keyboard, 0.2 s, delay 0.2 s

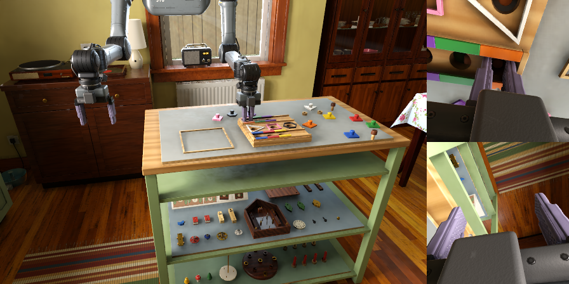R -414 396 955, 0 100 0, -100 0 -6, 94. L 145 492 1177, 0 100 0, -98 0 -19, 18. Base. Camera 542, 0 45 89, 100 1 0

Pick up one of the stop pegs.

L> d11 r23 w5 e4 z16
